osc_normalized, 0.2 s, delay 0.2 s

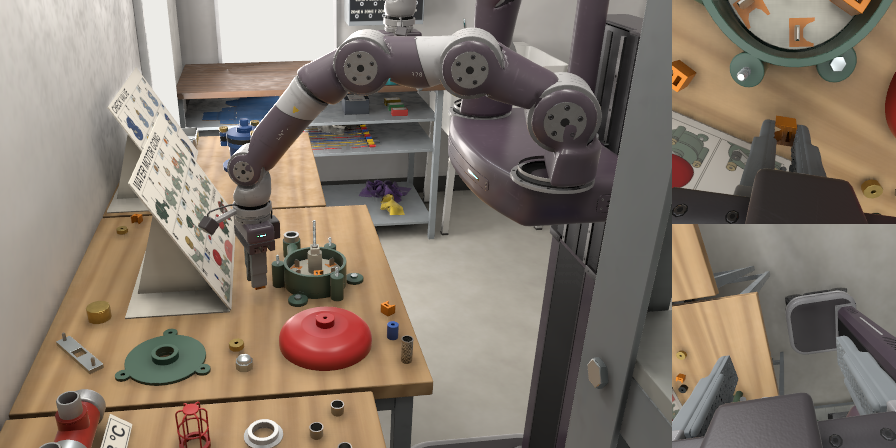R 203 -370 1163, 0 -1 -100, -100 -3 0, 94. L 544 37 911, 0 1 -100, -30 95 0, 18. Base. Camera 520 1151 1545, -10 -90 -43, -99 12 -1

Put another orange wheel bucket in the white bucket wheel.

[0.000, 0.000, 0.000, 0.000, 0.000, 0.000, -1.00, -0.038, -0.012, 0.047, 0.002, -0.001, 0.523, 1.00, 0.000, 0.000, 0.000]
